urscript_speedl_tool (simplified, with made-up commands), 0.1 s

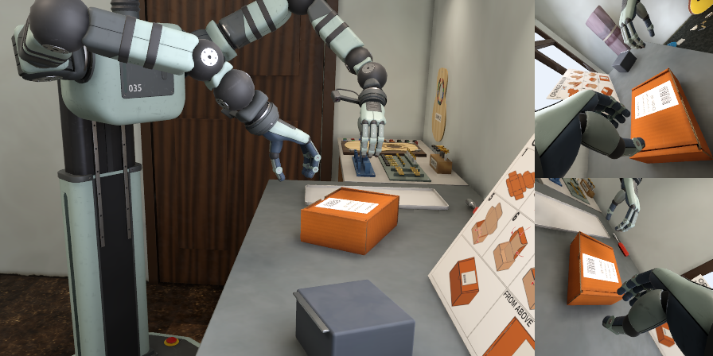R 52 229 947, 12 99 10, 95 -14 29, 36, tips 12 15 105, 18 64 106, 3 64 105, -11 64 102. L 221 224 1132, -8 99 -13, 5 14 99, 36, tips 12 -15 105, 17 -64 105, 4 -63 105, -11 -64 102. Base. Camera 390, 0 25 97, 100 -1 0

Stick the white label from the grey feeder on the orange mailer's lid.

halt
